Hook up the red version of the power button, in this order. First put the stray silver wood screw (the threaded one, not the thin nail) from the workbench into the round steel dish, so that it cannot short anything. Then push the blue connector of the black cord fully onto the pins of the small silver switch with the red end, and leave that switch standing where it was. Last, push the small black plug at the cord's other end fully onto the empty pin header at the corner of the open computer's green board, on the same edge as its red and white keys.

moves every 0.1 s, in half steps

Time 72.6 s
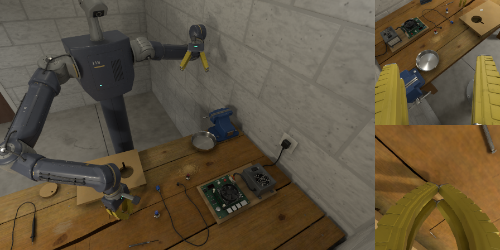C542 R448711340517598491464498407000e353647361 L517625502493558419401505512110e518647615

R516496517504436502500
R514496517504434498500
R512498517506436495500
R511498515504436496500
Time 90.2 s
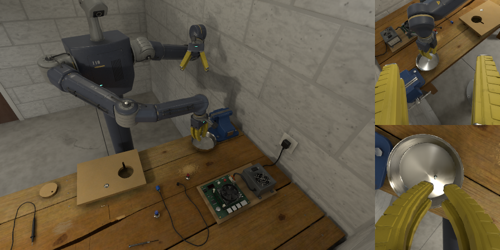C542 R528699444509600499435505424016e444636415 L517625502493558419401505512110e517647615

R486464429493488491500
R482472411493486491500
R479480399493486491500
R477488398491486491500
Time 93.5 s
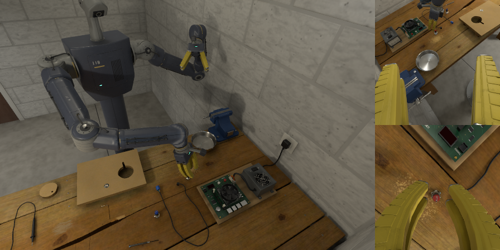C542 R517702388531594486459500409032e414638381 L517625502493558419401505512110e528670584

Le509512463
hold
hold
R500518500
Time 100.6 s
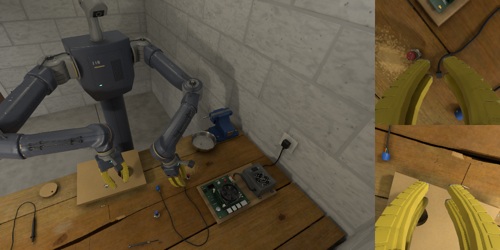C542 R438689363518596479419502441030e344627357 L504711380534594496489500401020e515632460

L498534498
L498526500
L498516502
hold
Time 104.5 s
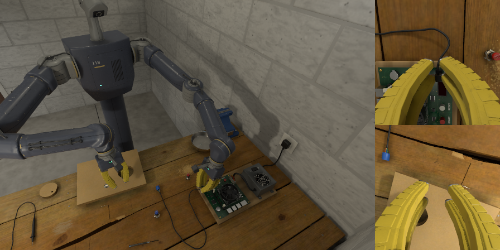C542 R438689363518596479419502441030e344627357 L529704367474594478450506586008e515633460

L504502502496514500500
hold
hold
hold
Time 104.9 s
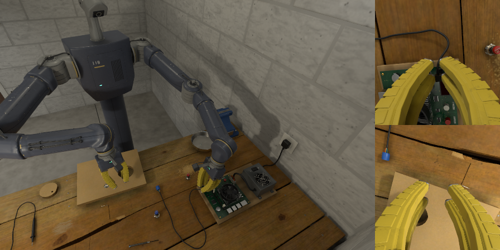C542 R438689363518596479419502441030e344627357 L530704367473594478455508589008e514633459

R514504505510502505500
R533508511523504512500
R556514519534506519500
R575520527540508525500
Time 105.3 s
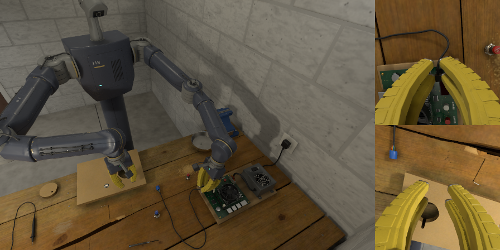C542 R447691367507600498417504444030e354628357 L530704367473594478455508589008e514633459

R583526531540508525500
R583530531536508523500
R581536529534508523500
R579540525534508525500
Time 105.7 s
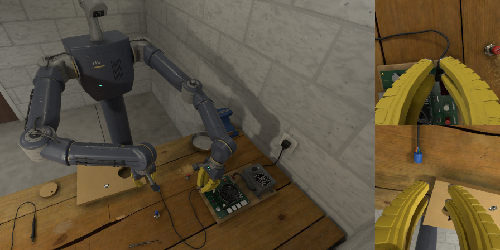C542 R465699373489596526413503451030e383631363 L530704367473594478455508589008e514633459

R564544518532508523500
R547542514528506520500
R531538509519504514500
R518532504509504507500 L500500500500502500500
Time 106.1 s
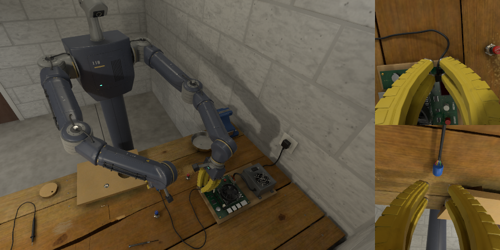C542 R475707377477587544411500454030e407636376 L530704367473594478456508589008e514633459

R506522499
R502510500
hold
hold
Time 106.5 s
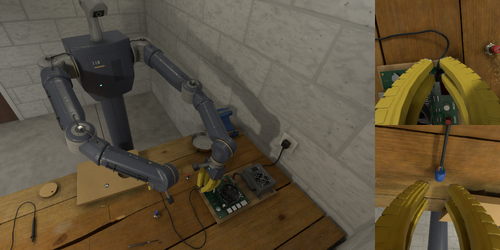C542 R475709377477587545411500455030e409638377 L530704367473594478456508590008e514633459

R500516498500500500496
R500530498
R500534500
R500526500
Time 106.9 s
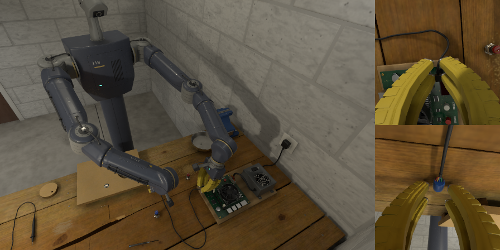C542 R475715377477586545411500455028e411641379 L530704367473594478456508590008e514633459

hold
R500504500
R500504500500500500497
hold
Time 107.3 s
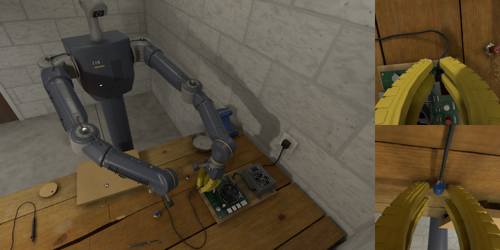C542 R475716377477586545411500455027e411642380 L530704367473594478456508590008e514633459

R500504500500500500490
R500502500500500500490
R498504498500500500477
hold
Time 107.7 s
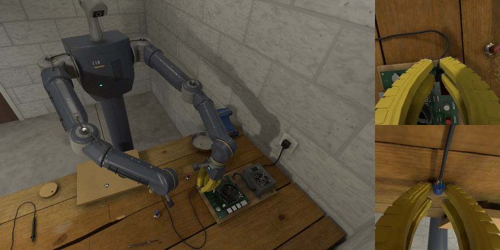C542 R475716377477587545411500455017e411642380 L530704367473594478456508590008e514633459

hold
hold
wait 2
R500480500502498496500
R502458500503492490500
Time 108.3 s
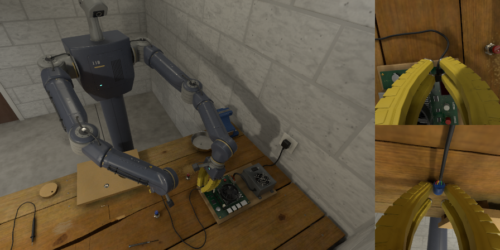C542 R475714377478587545411501454016e410641379 L530704367473594478456508590008e514633459

R506452499510478473500
R506462501514464459500 L500500500
R508468499516460450500
R510472501515460448500
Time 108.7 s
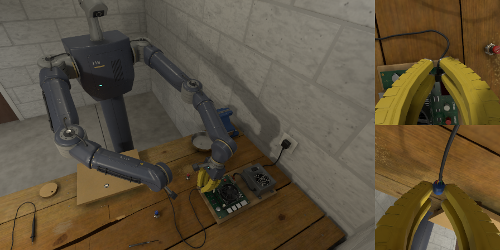C542 R477705377491587549428528436016e401638372 L530704367473594478456508590008e514633459

R512478501513460447500e456522482
R514482501509460447500
R516486503507462445500
R520486504505462445500
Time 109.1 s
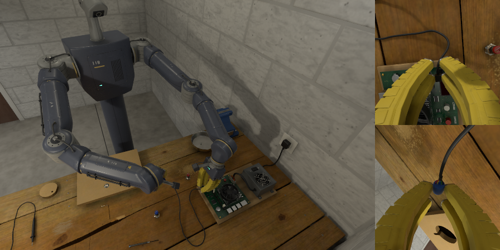C542 R480701377509583555468555423016e392642369 L530704367473594478456508590008e514633459

R522490504503462446500
R525492506499464444500
R527496506497466442500
R529496505495466442500
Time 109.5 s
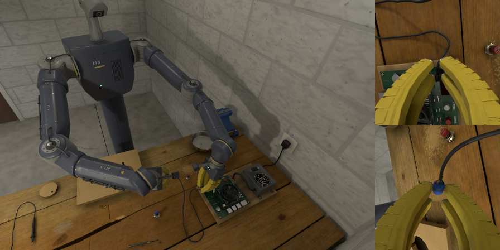C542 R485699378526575561515559421016e388648369 L530704367473594478456508590008e514633459

R533500507493466442500
R535500509491468441500
R535502511489470441500
R537504511487472439500
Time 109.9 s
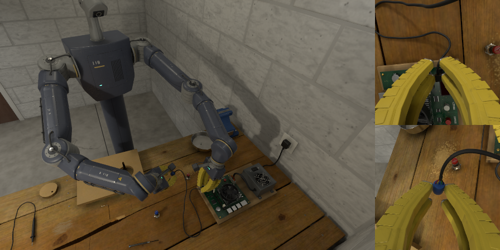C542 R492699380540566564552542426016e387655371 L530704367473594478456508590008e514633459

R541504512485474439500
R545506514485478443500
R556506521488484457500
R562508525492492475500
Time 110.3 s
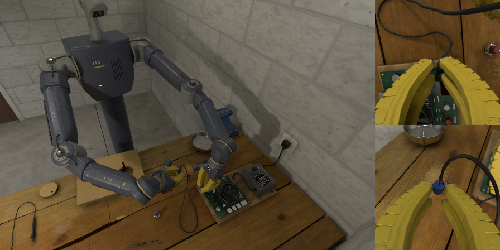C542 R503700384554551567577503436016e392662376 L530704367473594479456508590008e514633459

R554508523495496488500
R540506519
R521502510
R508500503
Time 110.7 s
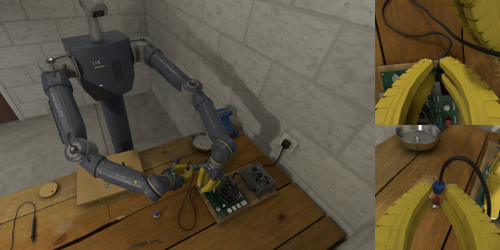C542 R512701388555550567578498438016e400662381 L530704367473594478456508590008e514633459

hold
hold
R500514502
R500528502502500502500
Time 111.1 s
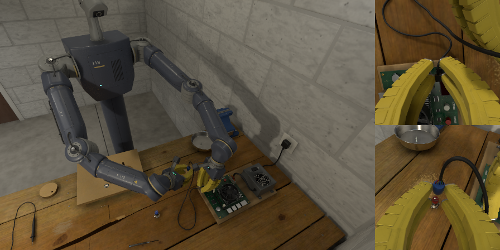C542 R512701388555550567578498438016e401663381 L530704367473594478456508590008e514633459

R500532502
R500526500
R502518500
R502512500
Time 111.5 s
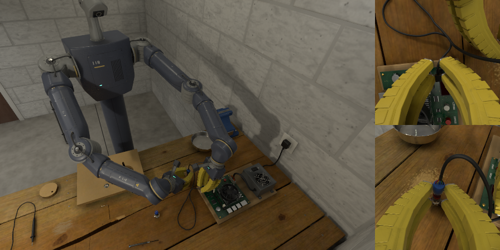C542 R512708388555549568578499438016e403664384 L530704367473594478456508590008e514633459

R500506500
hold
hold
R500502500500498500500
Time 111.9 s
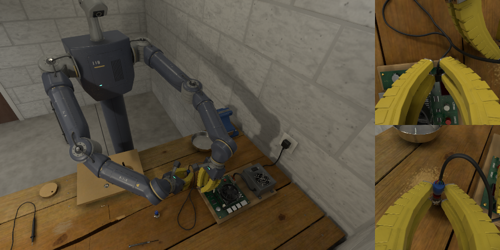C542 R512709388555550568578499438016e403665384 L530704367473594478456508590008e514633459

R500504498
R500506500500498500500
R500506500
R500506500
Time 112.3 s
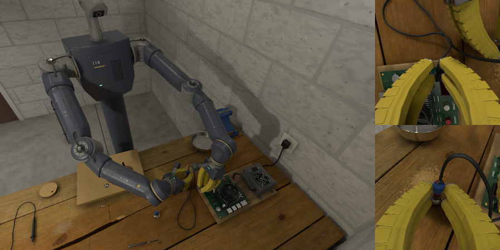C542 R512710388554549568579499439016e404664385 L530704367473594478456508590008e514633459

R500508500
R500510500
R500508500
hold
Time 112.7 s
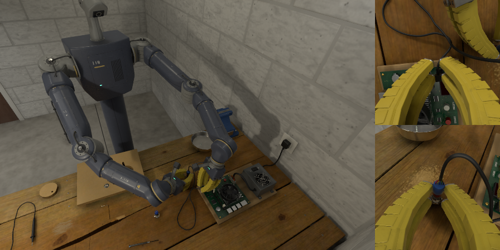C542 R512710388554549569579499439016e405664385 L530704367473594478456508590008e514633459

hold
R500502500
R500500500498500500510
R500500500500500500506
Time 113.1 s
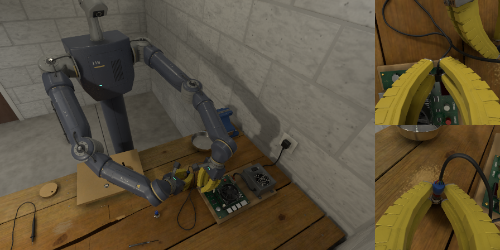C542 R512710388554550568579499439016e404664385 L530704367473594478456508590008e514633459

hold
hold
hold
hold
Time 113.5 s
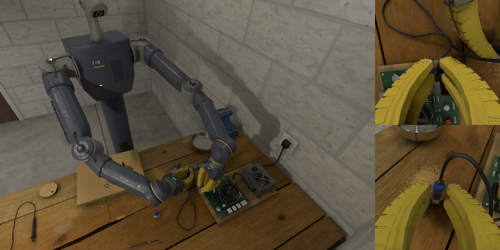C542 R512710388554549569579499439024e404664385 L530704367473594478456508590008e514633459

R500498500498500500500
R500488500496500504500
R500476500495500507500
R500472502493500507500
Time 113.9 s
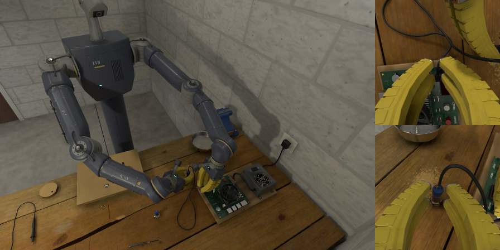C542 R512708388553552567579499439024e404663383 L530704367473594478456508590008e514633459

R498478502493502507500
R500486500
hold
R500500500
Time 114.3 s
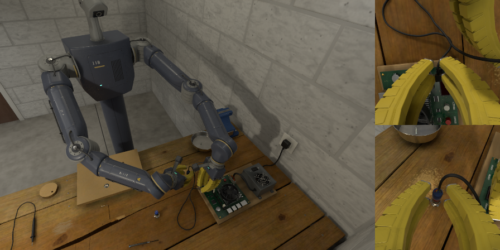C542 R512705388552556565578500438024e402661381 L530704367473594478456508590008e514633459

R500500500500498500484
hold
R500500500500500500500
hold
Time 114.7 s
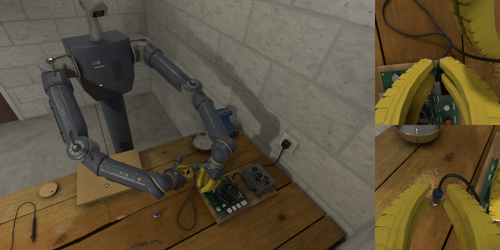C542 R512705388551556565579500438021e402661381 L530704367473594478456508590008e514633459

hold
hold
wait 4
R500500500500500500497
R502500500
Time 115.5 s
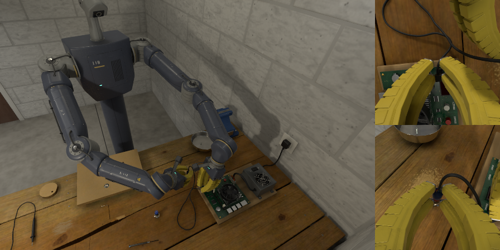C542 R512705388551556565579500438009e402661381 L530704367473594478456508590008e514633459

hold
hold
hold
hold
